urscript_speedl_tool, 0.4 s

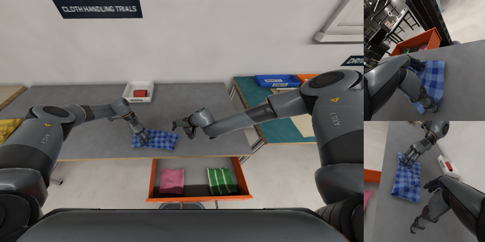R 2 596 380, 1 100 -1, -82 2 58, 96, tips 17 -13 122, 29 106 123, 6 107 125, -18 107 121. L -269 668 400, 1 100 3, -71 -1 71, 96, tips 17 13 122, 29 -106 123, 6 -108 124, -18 -107 121. Base. Head 0 52. Camera 1484, 0 79 62, 100 0 0

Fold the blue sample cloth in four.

speedl(in_tool([0.000, 0.000, 0.000, 0.00, 0.00, 0.00]), a=5) # right
rq_move(0) # right
set_thumb([0.000, 0.000, 0.000]) # right
set_index([0.000, 0.000, 0.000]) # right
set_middle([0.000, 0.000, 0.000]) # right
set_ring([0.000, 0.000, 0.000]) # right
speedl(in_tool([0.001, 0.012, -0.001, 0.00, 0.00, 0.00]), a=5) # left
rq_move(0) # left
set_thumb([0.000, 0.000, 0.000]) # left
set_index([0.000, 0.000, 0.000]) # left
set_middle([0.000, 0.003, 0.002]) # left
set_ring([0.000, 0.000, 0.000]) # left
set_base([0.000, 0.000, 0.000])
set_head([0.00, 0.00])
